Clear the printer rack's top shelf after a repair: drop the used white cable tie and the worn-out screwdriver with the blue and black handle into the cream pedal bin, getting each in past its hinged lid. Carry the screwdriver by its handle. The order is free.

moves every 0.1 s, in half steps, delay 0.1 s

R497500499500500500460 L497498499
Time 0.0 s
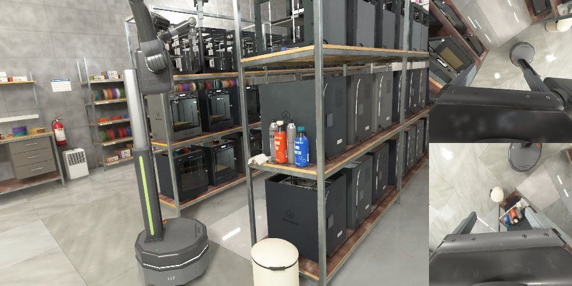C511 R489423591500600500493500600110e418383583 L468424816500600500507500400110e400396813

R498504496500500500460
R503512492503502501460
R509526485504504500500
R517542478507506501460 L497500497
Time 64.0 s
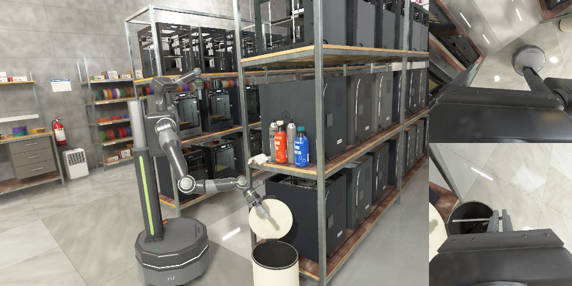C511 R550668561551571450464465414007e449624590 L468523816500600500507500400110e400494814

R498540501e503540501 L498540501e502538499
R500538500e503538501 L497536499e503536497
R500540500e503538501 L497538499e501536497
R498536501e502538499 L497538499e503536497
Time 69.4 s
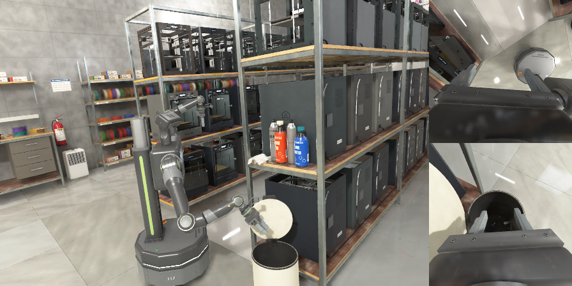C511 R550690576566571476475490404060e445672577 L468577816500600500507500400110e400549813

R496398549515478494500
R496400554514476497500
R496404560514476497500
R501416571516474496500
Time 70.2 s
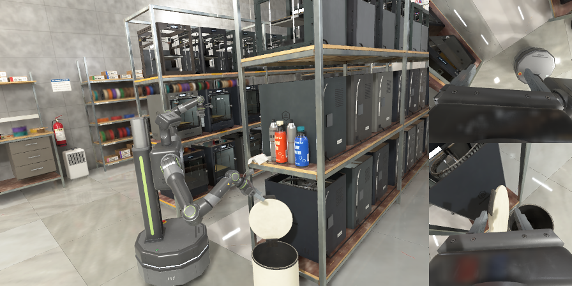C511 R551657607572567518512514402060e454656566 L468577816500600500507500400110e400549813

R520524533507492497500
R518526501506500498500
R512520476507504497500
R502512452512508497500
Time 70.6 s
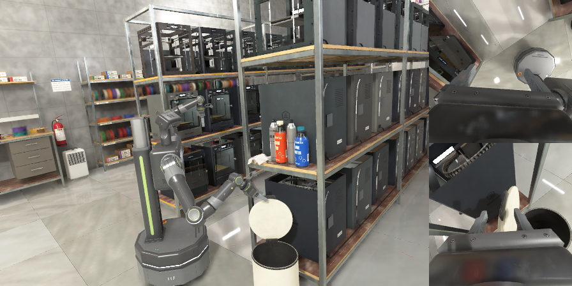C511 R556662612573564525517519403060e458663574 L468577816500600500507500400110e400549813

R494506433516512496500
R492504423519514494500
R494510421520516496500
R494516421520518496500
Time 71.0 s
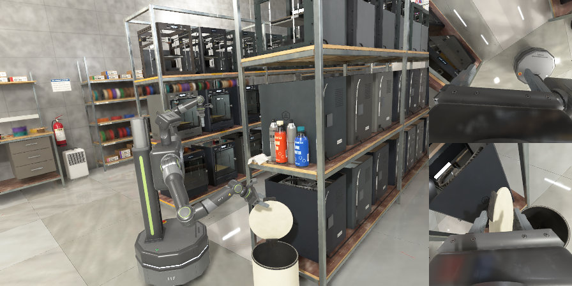C511 R555663597577558527509531405060e448656563 L467577816500600500507500400110e400549813

R494522422517518495500
R495528424517520495500
R497532428518520497500
R498538432516520498500
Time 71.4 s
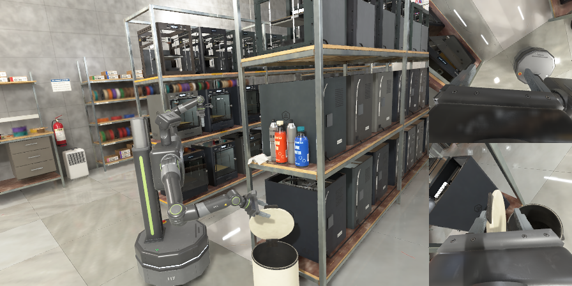C511 R554669580582552523497545411060e438649557 L468577816500600500507500400110e400549813

R498544432515522500500
R498550436516522502500
R499554440514522503500
R499560444516522502500
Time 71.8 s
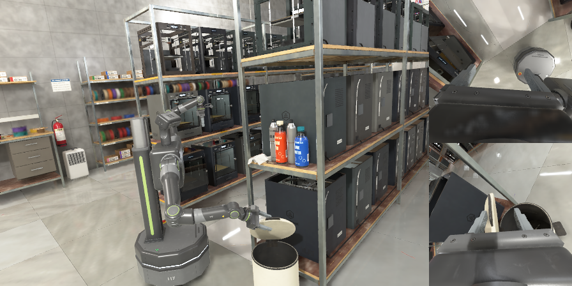C511 R553679565585550516483556419060e434650556 L468577816500600500507500400110e400549813

R500562448519522503500
R500562452519524503500
R500562457520526502500
R501562461522526502500
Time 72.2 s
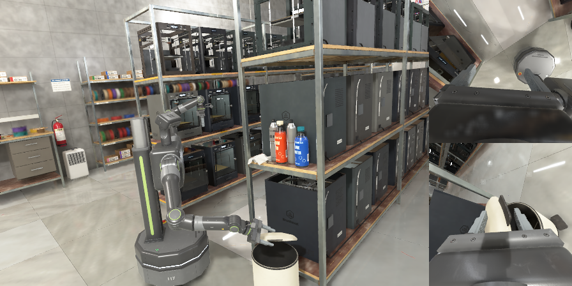C511 R554693554586550508468566432060e434657560 L468577816500600500507500400110e400549813

R501560465522524502500
R500558474523522504500
R500552478520520502500
R500544485517516504500
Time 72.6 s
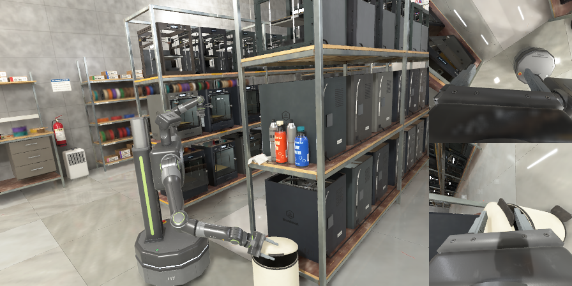C511 R554707546586551501456576452060e438663566 L468577816500600500507500400110e400549813

R502536488515512505500
R501528491512510504500
R500524494509508505500
R500520496508506503500
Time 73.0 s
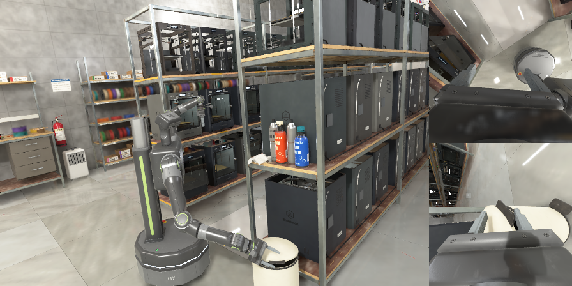C511 R554715544585553499450579465060e442666569 L468577816500600500507500400110e400549813

R501516497508504503500
R499510498505502502500
R499508498503502501500
R499508498503504501500
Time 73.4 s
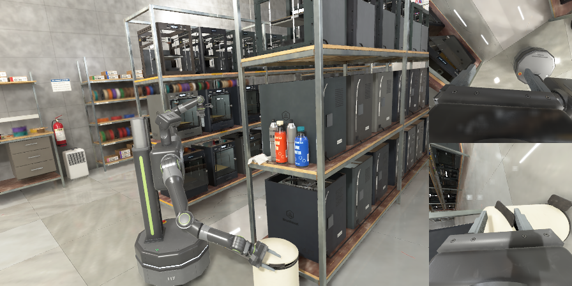C511 R554719543583555499447579470060e444666571 L468577816500600500507500400110e400549813

R500508500505504502500
R500508500
R500508500503502501500
R500506500504502500500
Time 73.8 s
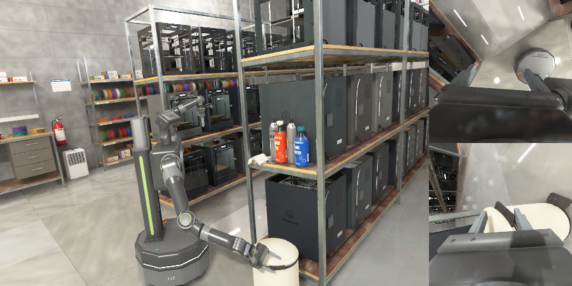C511 R554722543582557499445579473060e446667572 L468577816500600500507500400110e400549813

R500504500504502500500
R500504500503502501500
R500502500
hold
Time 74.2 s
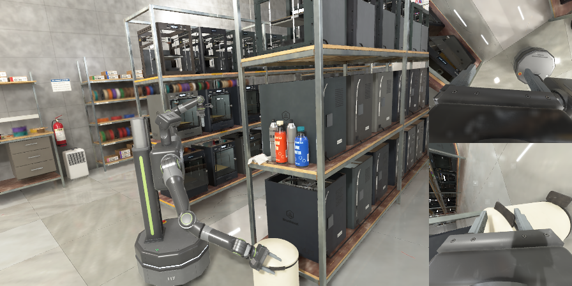C511 R554723542582557499444580476060e447667572 L468577816500600500507500400110e400549813

hold
R492498497
R484494493
R473482487
R465464484
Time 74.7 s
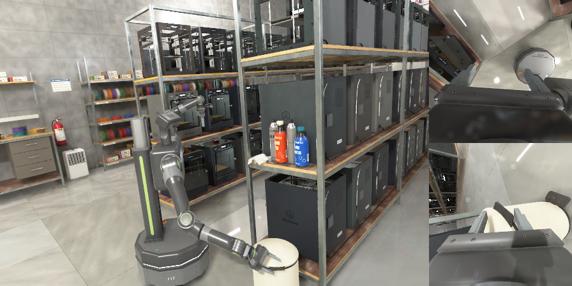C511 R553723542582557499444580476060e446667572 L468577816500600500507500400110e400549813

R461444484
R464426485
R469418487500500500500
R471420488
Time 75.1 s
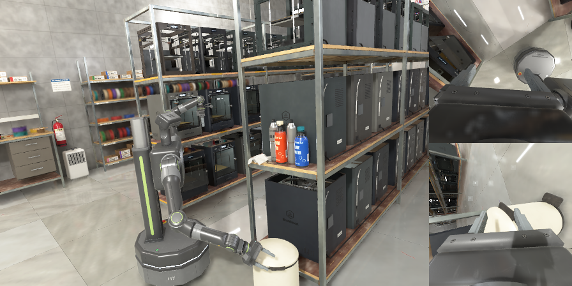C511 R545711538582557499444580476060e434660563 L468577816500600500507500400110e400549813

R479438491
R487462495
R495480498
hold
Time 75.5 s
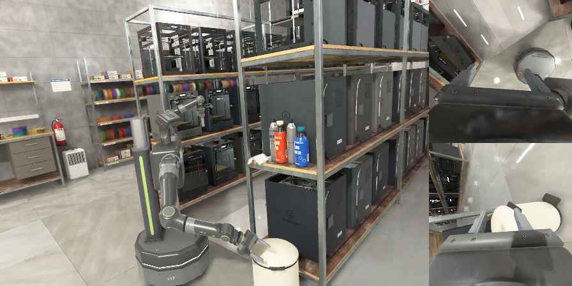C511 R540698536582557499444579476060e427650556 L468577816500600500507500400110e400549813

hold
hold
hold
hold
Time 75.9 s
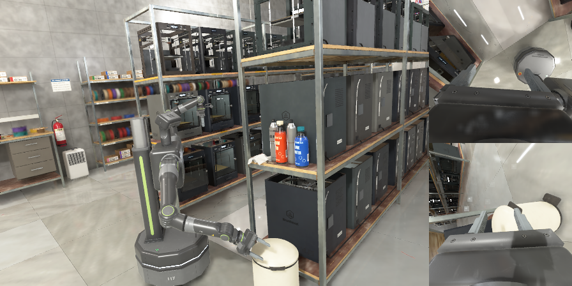C511 R540698536582557499444579476060e427649555 L468577816500600500507500400110e400549813

hold
hold
hold
hold
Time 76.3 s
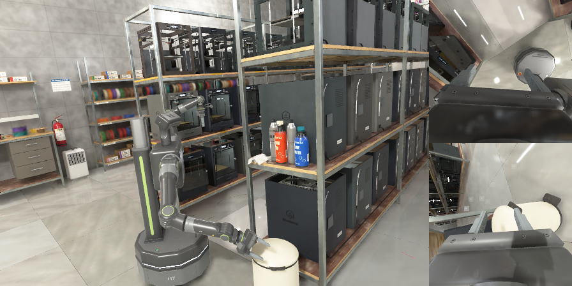C511 R540698536582557499444579476060e427649555 L468577816500600500507500400110e400549813

done
